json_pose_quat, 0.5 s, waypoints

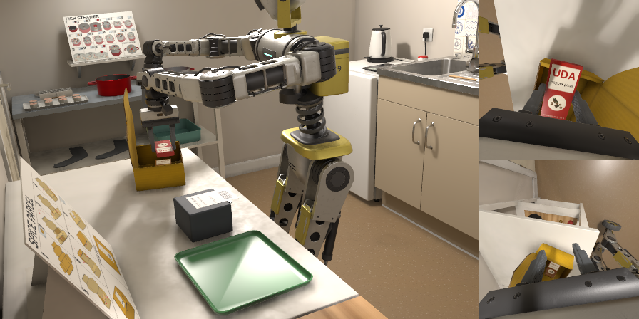R 456 -321 1023, 17 22 -96, -87 -44 -25, 51. L 467 7 972, 0 0 -100, 100 -4 0, 50. Base. Camera 612 1445 1434, -24 -91 -34, -96 28 -6
{"right": {"position": [0.456, -0.321, 1.023], "rotation": [0.138, -0.847, 0.513, -0.015], "gripper": 0.051}, "left": {"position": [0.467, 0.007, 0.972], "rotation": [0.001, -0.721, -0.693, 0.001], "gripper": 0.050}, "base": [0.000, 0.000, 0.000]}

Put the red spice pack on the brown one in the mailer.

{"right": {"rotation": [0.137, -0.848, 0.512, -0.014]}, "left": {"position": [0.466, -0.074, 0.961], "rotation": [-0.003, -0.749, -0.663, 0.003], "gripper": 0.046}}
